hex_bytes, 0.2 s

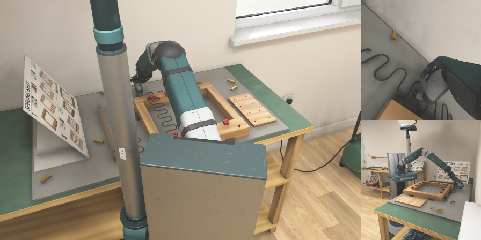R -206 808 1257, -2 100 -1, -34 0 94, 7, tips 17 31 106, 18 63 107, 6 44 74. Base. Camera 830, -1 61 79, 100 1 0

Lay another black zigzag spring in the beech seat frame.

800800800800800800FDE8008498028027C7800800800800800800800
